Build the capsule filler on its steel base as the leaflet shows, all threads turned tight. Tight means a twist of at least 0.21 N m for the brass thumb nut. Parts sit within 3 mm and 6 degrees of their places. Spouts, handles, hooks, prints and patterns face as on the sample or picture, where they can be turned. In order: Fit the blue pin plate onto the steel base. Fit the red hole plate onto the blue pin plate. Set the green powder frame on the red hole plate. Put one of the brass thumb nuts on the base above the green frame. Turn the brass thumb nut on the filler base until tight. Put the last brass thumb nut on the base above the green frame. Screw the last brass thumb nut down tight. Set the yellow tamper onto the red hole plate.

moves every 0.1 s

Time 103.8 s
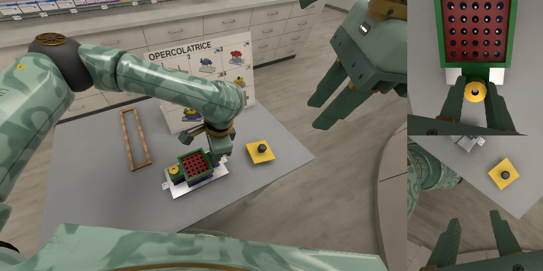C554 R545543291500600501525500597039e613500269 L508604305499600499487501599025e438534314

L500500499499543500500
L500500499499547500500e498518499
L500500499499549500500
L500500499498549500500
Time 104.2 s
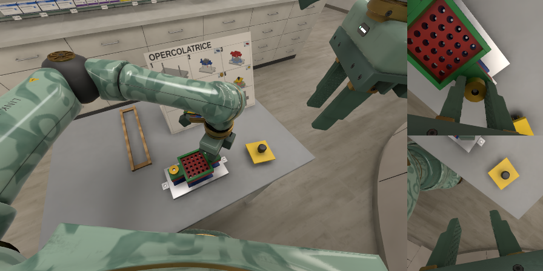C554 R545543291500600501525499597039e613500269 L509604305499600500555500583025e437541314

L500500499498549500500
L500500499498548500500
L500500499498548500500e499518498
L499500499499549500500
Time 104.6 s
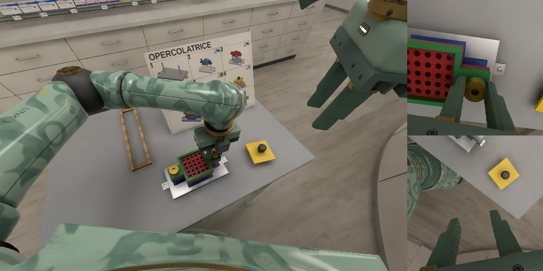C554 R545543291500600501525500597039e613500269 L509604305499600500597501524025e437547313

L499500499499549500500
L499500499499549500500
L499500499499549500500e502517496
L499500499498548501500
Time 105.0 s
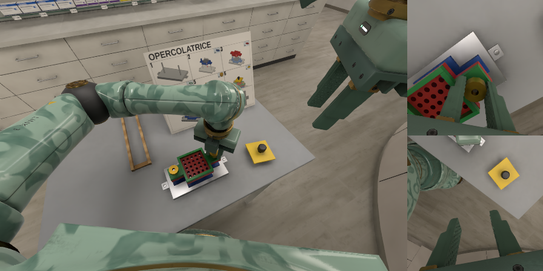C554 R545543291500600501525500597039e613500269 L508603305499600500588500452025e437554312

L499500499498548501500
L499500499499547500500
L499500499499538500500e502515495
L499500499499527500500
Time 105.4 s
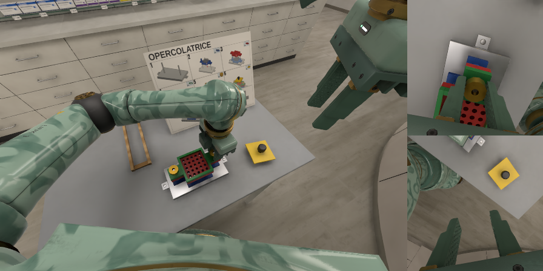C554 R545543291500600501525500597039e613500269 L508604305499600500543500410025e437560310

L499500499499518500500
L499500499499513500500
L499500499499512500500
L499500499499512500500
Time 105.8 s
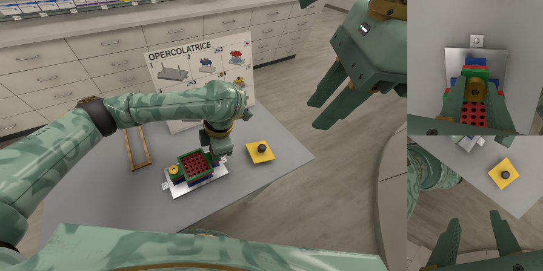C554 R545543291500600501525499597039e613500269 L509604305499600500522500402025e438563309

L499500499499511500500
L499500499499511500500
L499501499499511500500
L499501499499511500500
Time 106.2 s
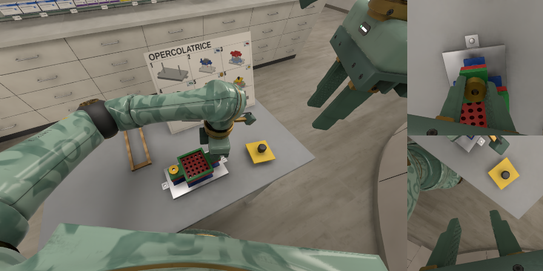C554 R545543291500600501525499597039e613500269 L509604305499600500505500400025e438564309

L499501499499512500500
L499501499499512500500
L499501499499509500500
L499501499499506500500
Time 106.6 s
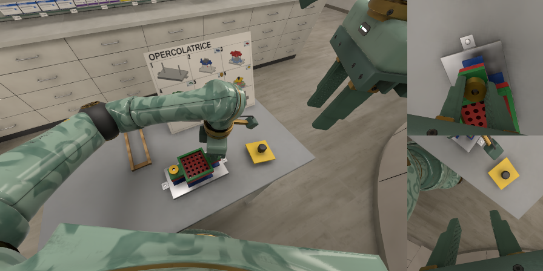C554 R545543291500600501525499597039e613500269 L509604305499600500492500400025e438565308

L499501499499505500500
L500500500500499500500
hold
hold
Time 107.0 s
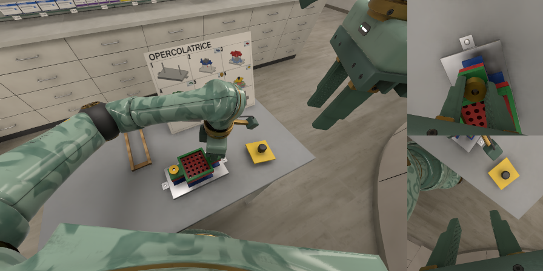C554 R545543291500600501525499597039e613500269 L509604305499600499490499401025e439565308

hold
hold
L500500500500499500514
hold
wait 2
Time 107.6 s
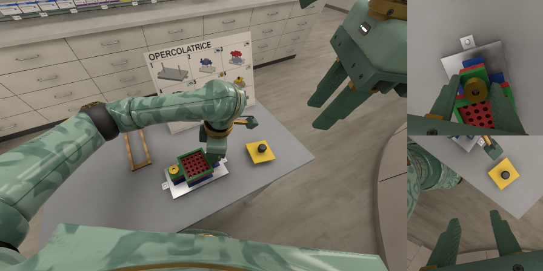C554 R545543291500600501525499597039e613500269 L509604305499600499490499400039e438565308

L500497499
L500490499
L500481499
L500469500
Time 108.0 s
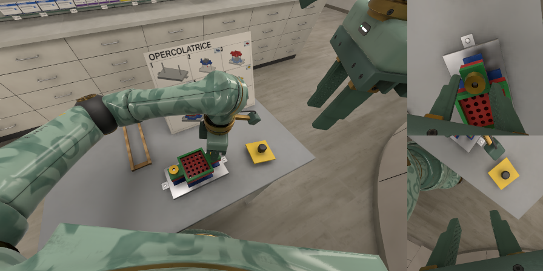C554 R545543291500600501525499597039e613500269 L509598305499600499491499400039e439561310

L499459500
L497453499
L494451499500499500500e496459507
L487452500
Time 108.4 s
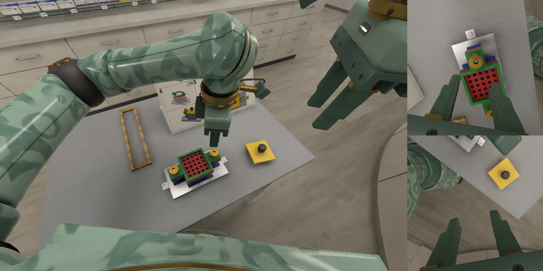C554 R545543291500600501525500597039e613500269 L506577305499600500491500400039e438543314

R500501501500499500500 L479456500
R501505506500497500500 L470461501500499500500e469461497
R502512512500494500500 L463467501500498500500e461463492
R504520520500489500500 L458472501500498500500e458474489
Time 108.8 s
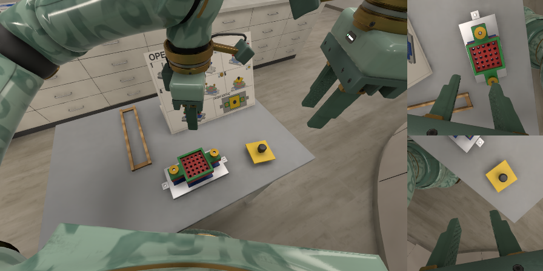C554 R546547295500600500518500598039e614502270 L493561306500600500493500400039e425527313

R505527528500486500500 L456476502500498500500e455478485
R506532532500484500500 L455479502e453476480
R507534532501484500503 L454479502499498501500
R507538529501485500500 L455479501e458482474
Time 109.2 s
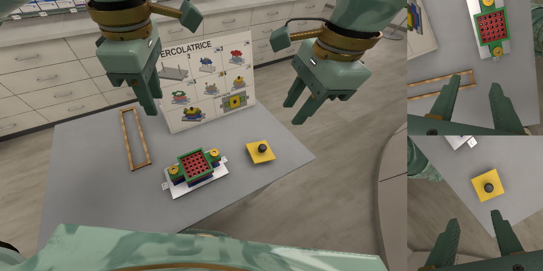C554 R549561308500600500494500600042e613508274 L473551306500600500496500400039e406517304

R506542525501487500500 L457480501500498500500e461480470
R504546519501490499500 L463483501500498500500e465474466
R503548513501493499506 L470487501e474469465
R502549508 L479490501e484474472
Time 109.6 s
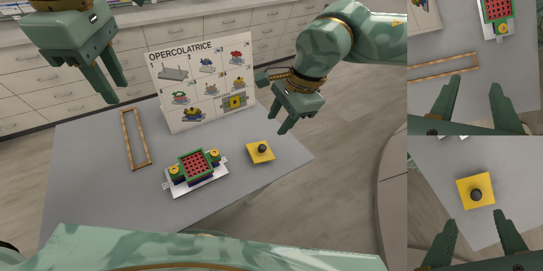C554 R550582316501600500480500598048e613518279 L458545308500600500498500400039e390506291

R501547503500499500503 L488493500500499501500e492483482
R501541501 L495497500e498491492
R500532500 Le499497497
R500522500 L500499500500500500500
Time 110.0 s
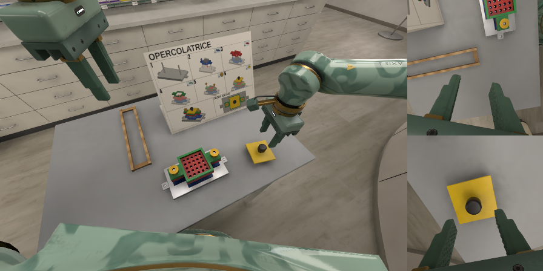C554 R550599316500600499480501598051e612527282 L456543308500600500499500400039e388501286

R500513499
R500505499
hold
hold
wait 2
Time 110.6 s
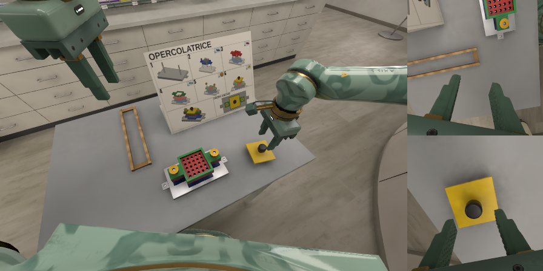C554 R550601316500600500480500598051e612529282 L456543308500600500499500400039e388501286

R500505500
R501511499500499500500
R501518499
R501522499501499500500
